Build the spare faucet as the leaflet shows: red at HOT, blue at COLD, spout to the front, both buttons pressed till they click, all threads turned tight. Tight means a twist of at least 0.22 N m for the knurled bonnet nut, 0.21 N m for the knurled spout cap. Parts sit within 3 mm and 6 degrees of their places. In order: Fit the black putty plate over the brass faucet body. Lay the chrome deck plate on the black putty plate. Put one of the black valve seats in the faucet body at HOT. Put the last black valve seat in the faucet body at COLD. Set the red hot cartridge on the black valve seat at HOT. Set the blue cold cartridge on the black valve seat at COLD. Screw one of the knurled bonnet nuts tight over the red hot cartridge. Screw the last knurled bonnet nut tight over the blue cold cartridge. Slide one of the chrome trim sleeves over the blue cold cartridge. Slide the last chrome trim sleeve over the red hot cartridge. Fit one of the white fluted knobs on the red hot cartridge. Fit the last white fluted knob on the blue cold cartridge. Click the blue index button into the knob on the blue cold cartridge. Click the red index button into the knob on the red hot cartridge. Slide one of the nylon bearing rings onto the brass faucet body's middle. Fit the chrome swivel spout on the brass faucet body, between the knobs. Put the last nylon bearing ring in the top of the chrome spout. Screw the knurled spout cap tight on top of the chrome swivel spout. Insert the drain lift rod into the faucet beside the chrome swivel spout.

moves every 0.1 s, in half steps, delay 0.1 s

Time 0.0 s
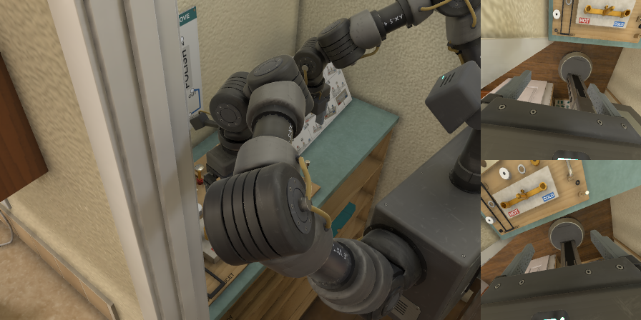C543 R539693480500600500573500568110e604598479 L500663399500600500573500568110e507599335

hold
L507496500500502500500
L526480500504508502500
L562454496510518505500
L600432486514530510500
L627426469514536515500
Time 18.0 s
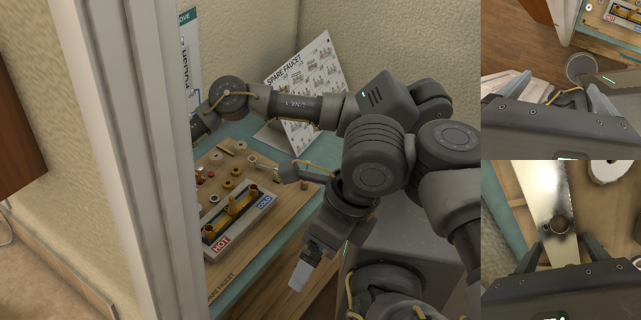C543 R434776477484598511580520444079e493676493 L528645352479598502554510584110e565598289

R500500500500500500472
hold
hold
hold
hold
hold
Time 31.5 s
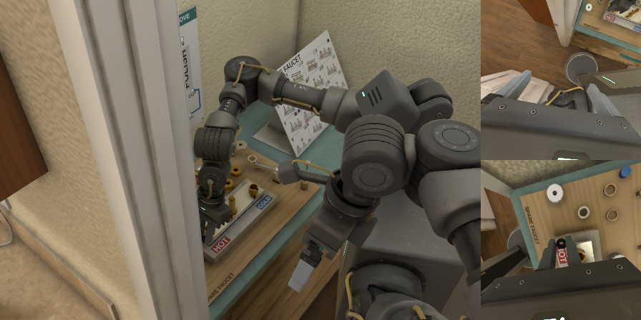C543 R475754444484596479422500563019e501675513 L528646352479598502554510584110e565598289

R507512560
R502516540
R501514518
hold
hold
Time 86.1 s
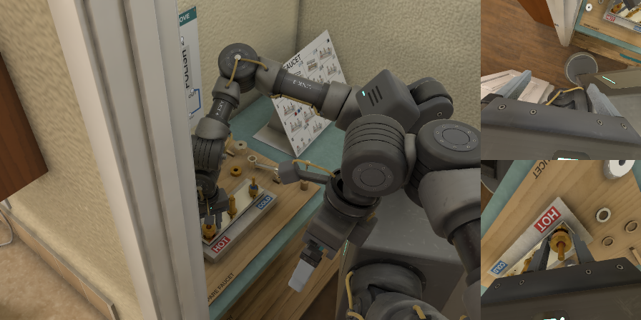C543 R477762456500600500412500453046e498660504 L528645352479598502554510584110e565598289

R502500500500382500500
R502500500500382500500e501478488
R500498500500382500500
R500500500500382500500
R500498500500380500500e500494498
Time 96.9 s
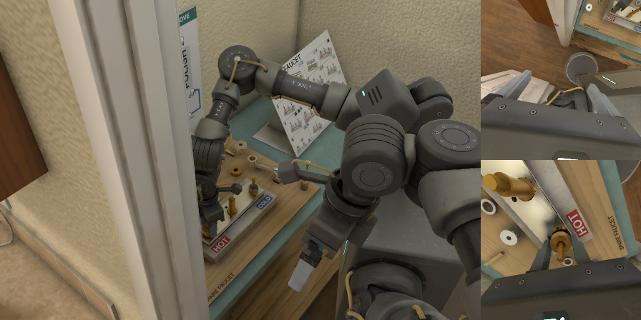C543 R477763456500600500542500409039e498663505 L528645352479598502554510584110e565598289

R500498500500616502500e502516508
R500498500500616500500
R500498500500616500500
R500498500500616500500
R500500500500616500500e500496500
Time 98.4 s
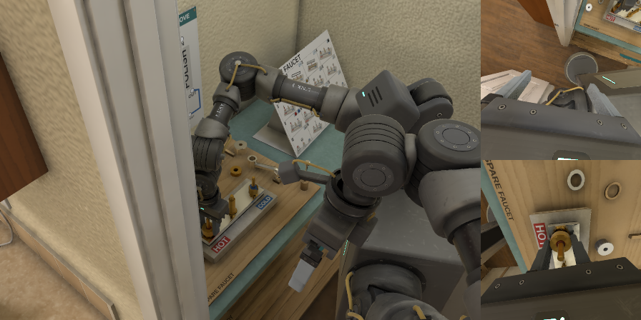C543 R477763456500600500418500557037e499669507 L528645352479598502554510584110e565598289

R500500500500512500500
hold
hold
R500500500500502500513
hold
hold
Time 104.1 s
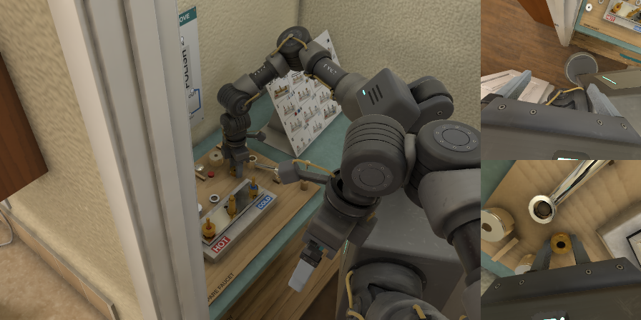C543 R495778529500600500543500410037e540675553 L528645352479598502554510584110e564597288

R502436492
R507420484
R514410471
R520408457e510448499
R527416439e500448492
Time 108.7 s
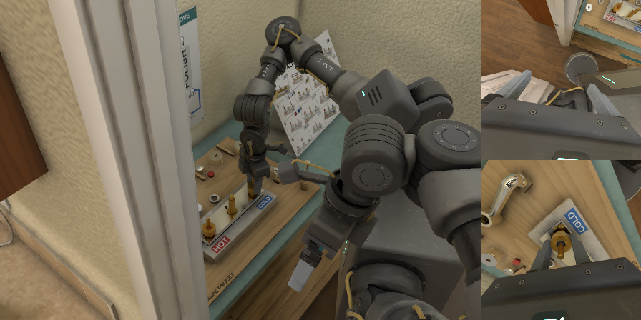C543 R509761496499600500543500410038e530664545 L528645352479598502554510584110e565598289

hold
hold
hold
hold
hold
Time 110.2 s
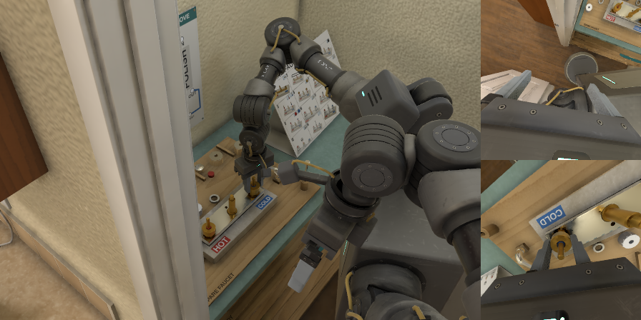C543 R509761496500600501413500451037e529665545 L528646352479598502554510584110e565598289

R504500502498620500500
R504500502500618500500
R504500502500618500500e504502504
R506500502500618498500
R506500502500620498500e502494502
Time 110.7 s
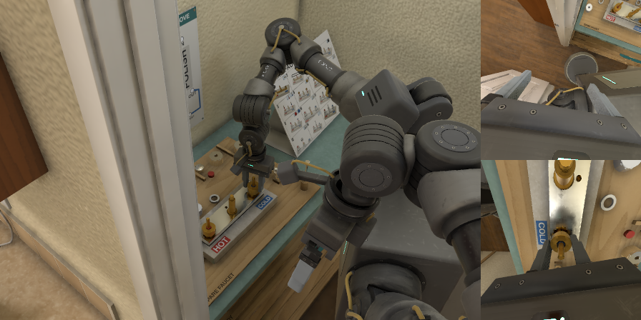C543 R509762496500600500413500549038e530665546 L528646352479598502554510584110e565598289

R506500502500618498500
R506500502500618498500
R506500502500612500500
R506500502500572500500
R506500500498532498500
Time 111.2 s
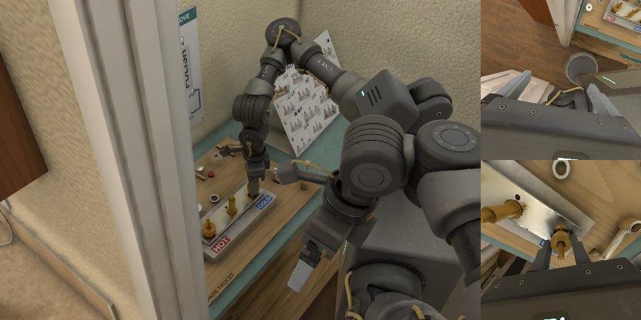C543 R508762496499600500495500600037e530665546 L528646352479598502554510584110e565598289

hold
hold
R502498500500500500500
hold
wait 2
R500498500500500500500
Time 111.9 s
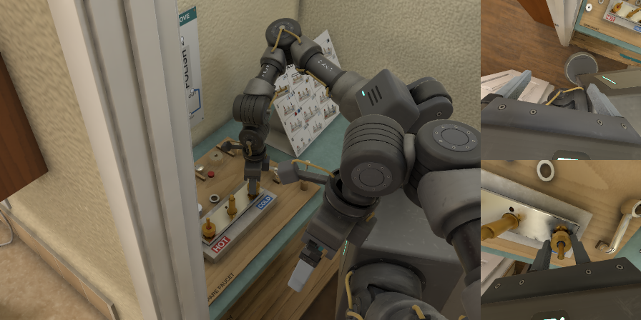C543 R508762496500600500510500599037e530666546 L528646352479598502554510584110e565598289

hold
hold
hold
R500500500
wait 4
R500500500500500500510
R500500500500500500509
hold
hold
R502500500500478500500
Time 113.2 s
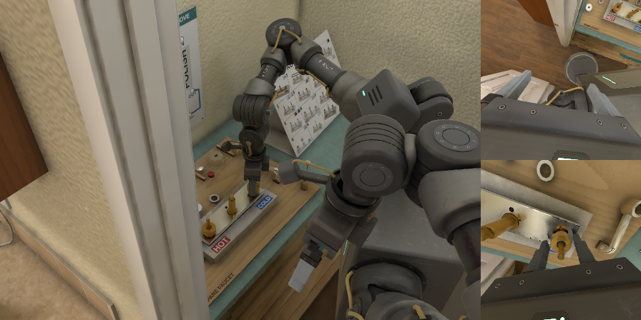C543 R508762496500600500510500599046e530666546 L528646352479598502554510584110e565598289

R504500500500434500500
R504500500500398500500
R502500500500382500500e500496500
R500500500500380498500
R500498500500380500500
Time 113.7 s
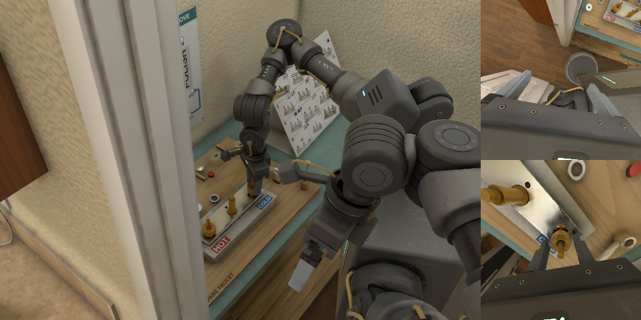C543 R509762496500600499453500588046e531666546 L528645352479598502554510584110e565598289

R500500500500382500500
R500500500500380500500e496496496
R500500500500380500500
R500498500500380500500
R500498500500382500500
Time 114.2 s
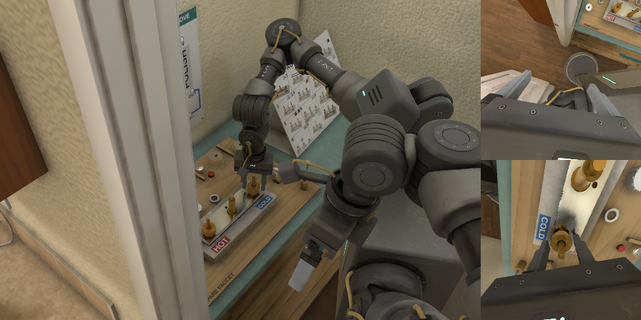C543 R509762496501600500400501505046e530665546 L528645352479598502554510583110e565598289

R500500500500380500500e498494500
R500500500500380502500
R500500502500380502500
R500500500500382500500
R500500500500382500500e500496500
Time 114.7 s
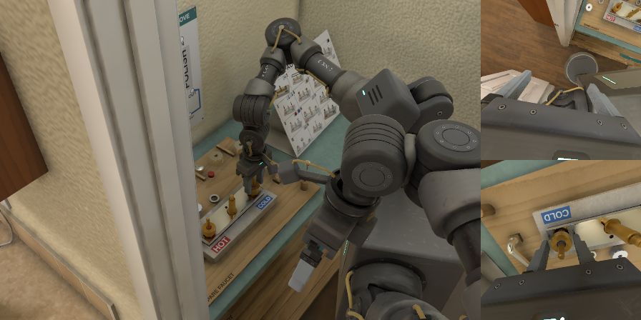C543 R509762496500600500444500417046e530665546 L528646352479598502554510584110e564598289

R500500500500380500500
R500500500500380500500
R500500498500382500500
R500500500500382500500e500496500
R500500500500380500500
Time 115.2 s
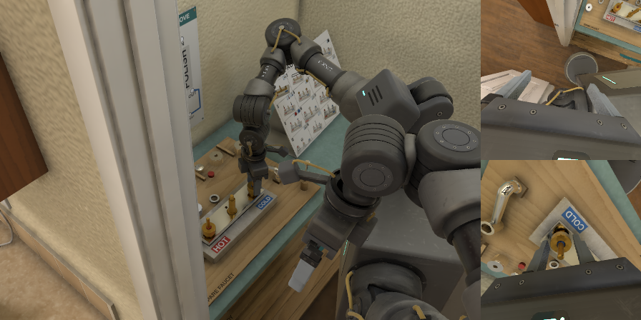C543 R509762496500600500542500409046e530666546 L528645352479598502554510584110e565598289

R500500500500382500500
R500500500500380500500
R500500500500380500500e502494502
R500500500500380500500
R500498500500382500500
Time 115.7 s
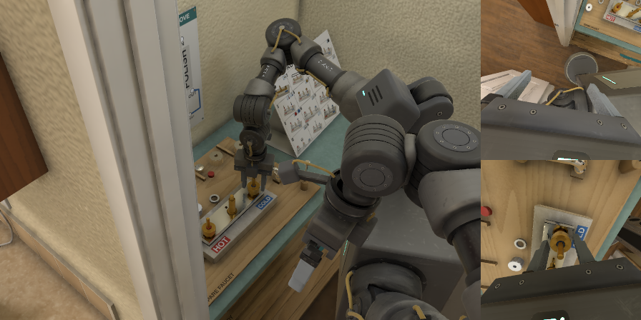C543 R509762496500600500599500489046e530665546 L528646352479598502554510584110e564598289

R502498500500380500500
R500500500500382500500e502498502
R500500500500402500500
R500500500500446500500
hold
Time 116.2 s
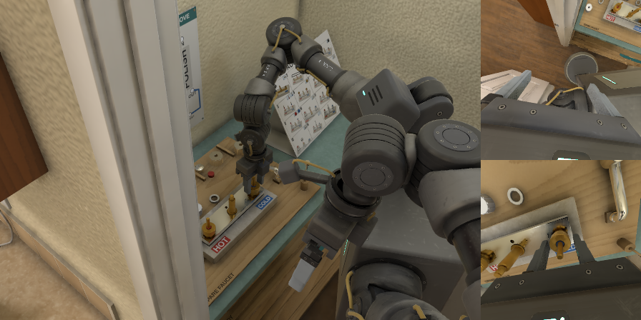C543 R509762496499600500564501577046e530665546 L528645352479598502554510584110e565598289

R500500500500498500500
R500500500500500500486
hold
hold
R500500500
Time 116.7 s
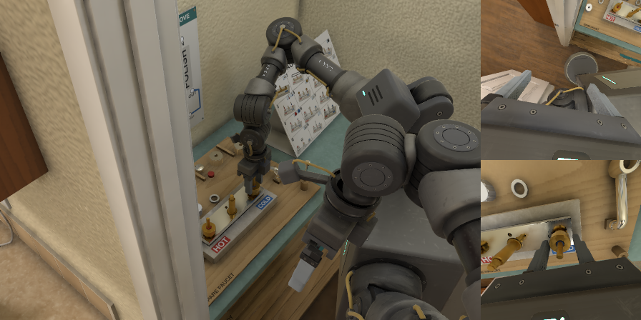C543 R509762496499600499558501582039e530665546 L528645352479598502554510584110e564598289

hold
hold
R500500502500520500492
R500500502500564500500
R500500502500600500500e500498500
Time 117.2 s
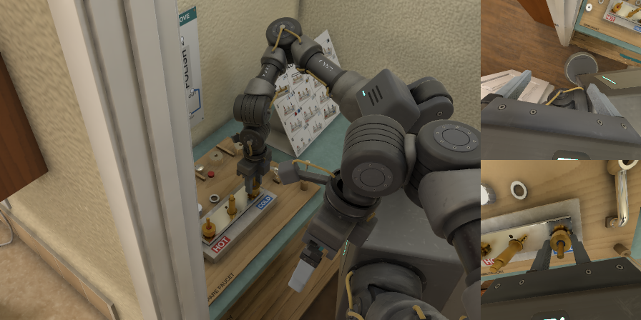C543 R509762496499600499565501576038e530665546 L528646352479598502554510584110e564598289

R500500502500618500500
R502500502500620500500
R502500502500622500500e498500498
R502500502500622500500
R502500502500620500500
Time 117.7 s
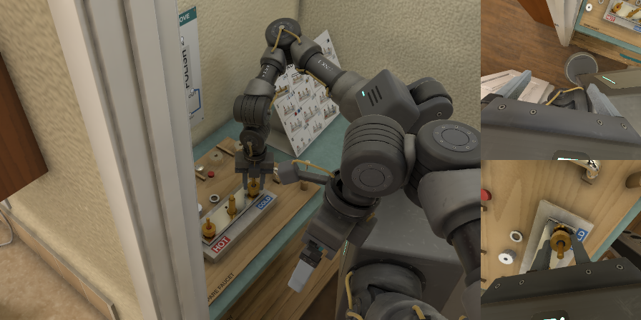C543 R509762496499600500599501488038e530665546 L528646352479598502554510584110e565598289

R502500502500622500500e500496502
R502500502500622500500
R502500502500622500500
R502500502500622500500
R502500502500620500500e500498500
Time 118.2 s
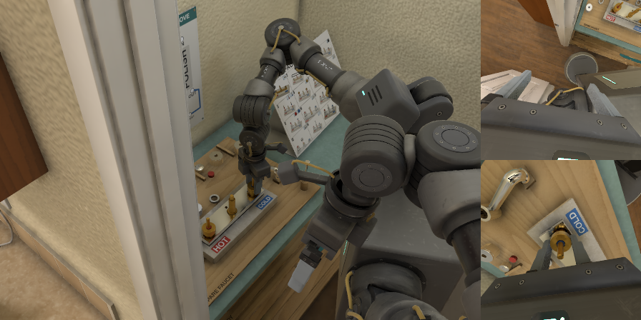C543 R509762496500600501540501408038e530665545 L528646352479598502554510584110e564598289

R504500502500620500500
R504500500500620500500
R504500500500620500500e502496504
R504500500498620500500
R504500500500620500500
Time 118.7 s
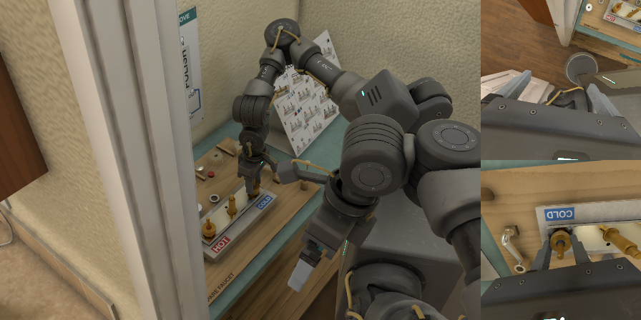C543 R509762496500600501442501418038e529665545 L528645352479598502554510584110e565598289

R502500500500620500500
R502500500498620500500e504498502
R502500500498622500500
R502500500500620500500
R502500500500620500500
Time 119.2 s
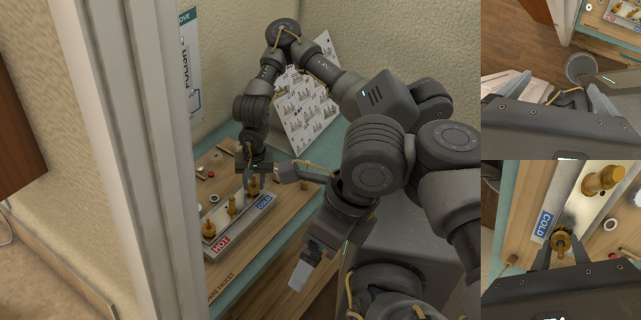C543 R509762496500600500400500508038e530665546 L528646352479598502554510584110e565598289

R502500500500620500500e502502502
R502500500500620500500
R502500500500620500500e502496502
R502500500500620500500
R502500500500620500500
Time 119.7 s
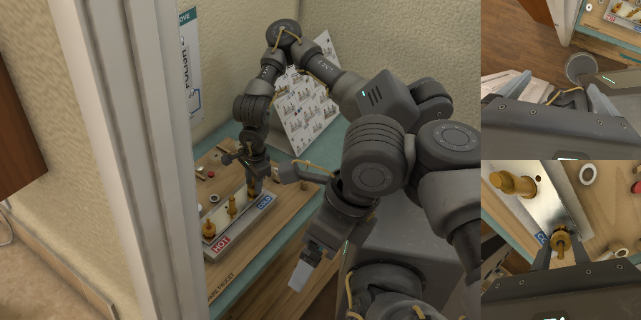C543 R509762496500600500455500589038e530666546 L528646352479598502554510584110e565598289

R500500500500600500500
R500500500500556500500
hold
hold
hold
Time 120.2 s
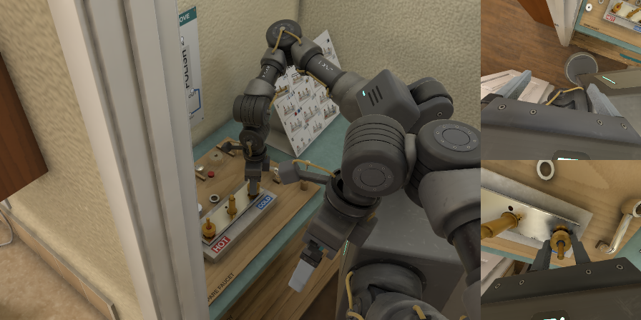C543 R509762496500600500509500600038e530667546 L528645352479598502554510584110e565598289

R502500500500500500510
R502500500500500500509
hold
hold
R500500500500478500500e498492498
R498500500500436500500
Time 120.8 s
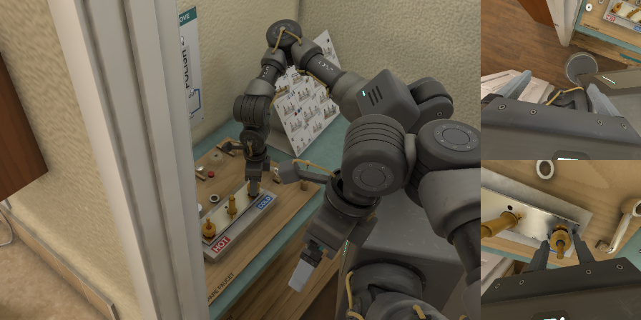C543 R509762496500600500509500600047e530667546 L528645352479598502554510584110e565598289

R498498500500400500500
R500498500500384500500
R502500500500382500500e498496498
R502500500500380500500
R500500500500380500500
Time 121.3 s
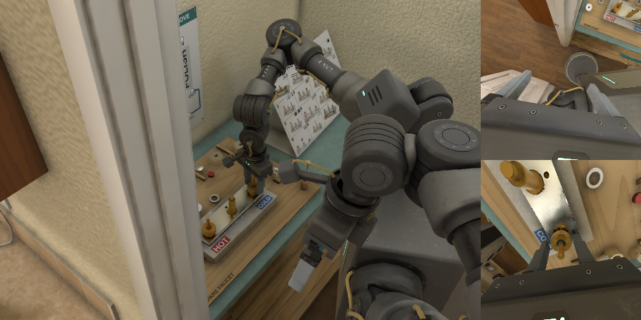C543 R509762496500600500429500570047e530666546 L528645352479598502554510584110e565598289

R498500500500380500500
R500500500500382500500e496494496
R500500500500380500500
R500500500500382500500
R500500500500380500500
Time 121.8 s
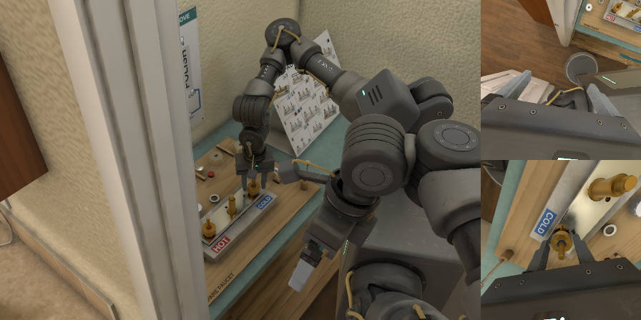C543 R509762496501600500403501475047e530665545 L528645352479598502554510584110e564598289

R500500500500380500500e500496502
R500500502500380500500
R500500500500382502500
R500500500500382502500
R500500500500382500500e500496500
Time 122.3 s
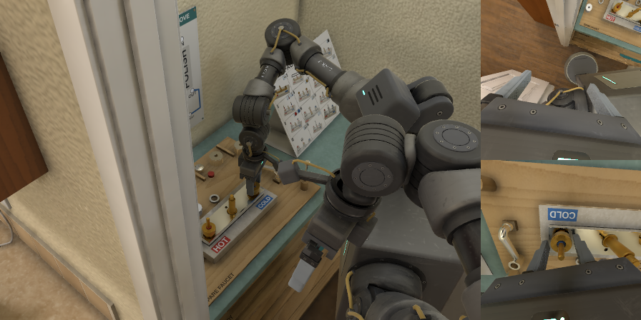C543 R509762496500600500471500404047e530666545 L528646352479598502554510584110e564598289

R500500500500380500500
R500498500500382500500
R500498500500380500500e500498498
R500500500500382500500
R500500500500380500500
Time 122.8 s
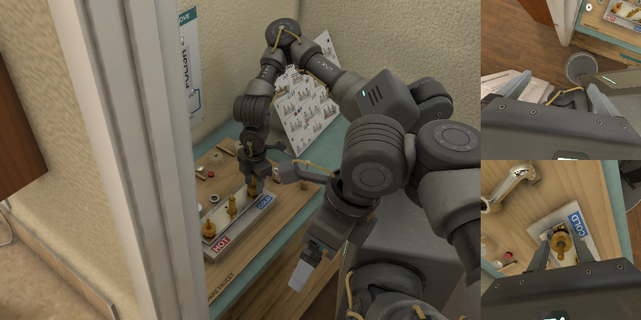C543 R509762496500600501567501426047e530665546 L528645352479598502554510583110e564598289

R500500500500382500500e502500502
R500500500500382500500
R500500498500380500500
R500500498500380500500e500500500
R500500500500382500500
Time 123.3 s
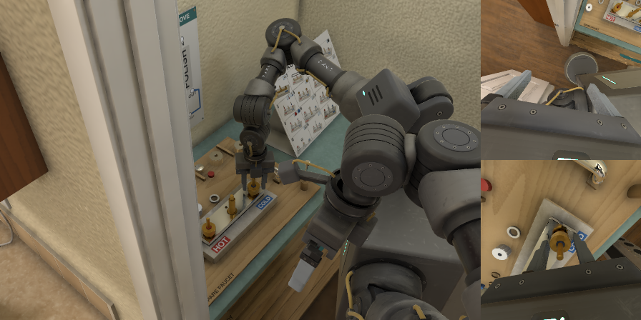C543 R509762496499600500598501519047e530666546 L528646352479598502554510584110e564598289

R500500500500382500500
R500500500500402500500e500496500
R500500500500444500500
hold
hold
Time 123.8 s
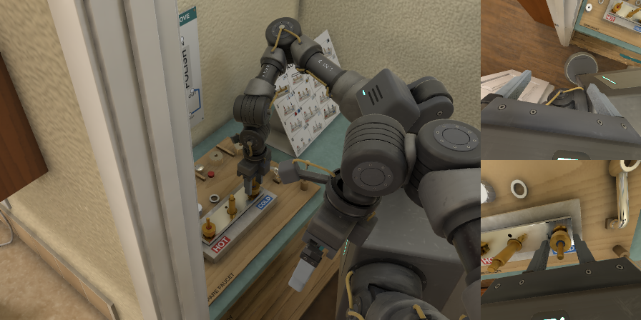C543 R509762496499600500558501581047e530665546 L528645352479598502554510584110e564598289

R500500500500500500486
hold
hold
hold
R500500500500522500500
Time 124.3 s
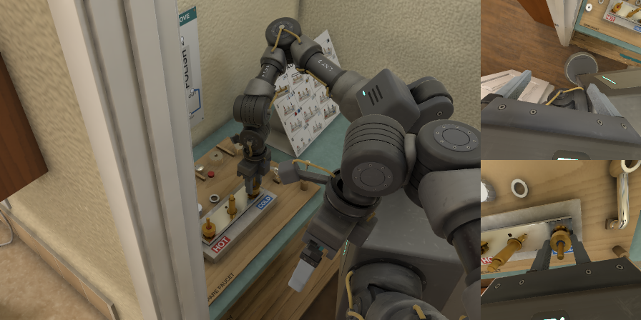C543 R509762496500600500558501581038e530665546 L528645352479598502554510584110e564598289

R500500502500564500492
R500500502500600500500
R502500502500616500500e502498502
R502500502500620500500
R502500502500620500500
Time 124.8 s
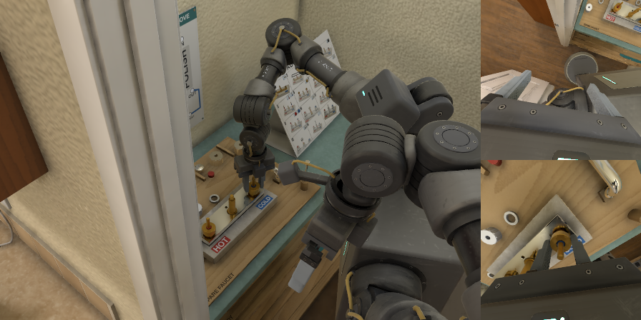C543 R509762496499600500596501527038e530666546 L528646352479598502554510584110e564598289

R502500502500620500500e498498498
R502500502500620500500
R502500502500620500500
R502500502500620500500
R502500502500620500500e498498498
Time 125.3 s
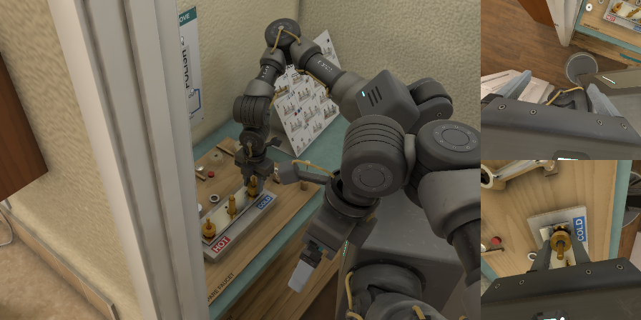C543 R509762496499600501573501432038e530665545 L528646352479598502554510584110e565598289

R502500502500620500500
R502500502500620500500
R502500500500620500500e500500502
R502500500500622500500
R504500500500620500500
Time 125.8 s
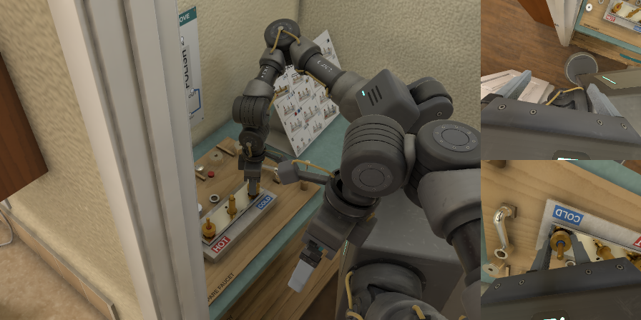C543 R509762496500600501479501402038e529666545 L528645352479598502554510584110e564598289

R504500500500620500500e504500504
R504500500500618500500
R502500500500618500500
R502500500500620500500e500498500
R502500500500620500500
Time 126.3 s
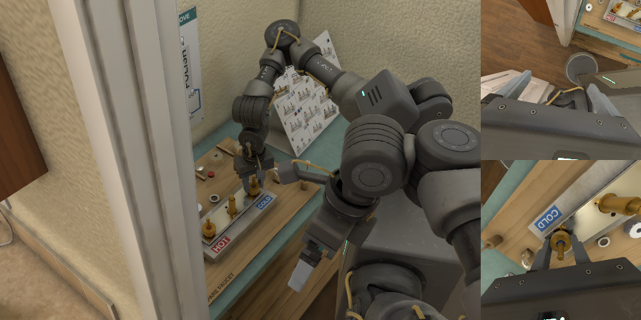C543 R509762496501600501405501467038e530666545 L528645352479598502554510584110e565598289

R502500500500620500500
R502500500500620500500e504500504
R502500500500618500500
R502500500500620500500
R502500500500620500500e504498504
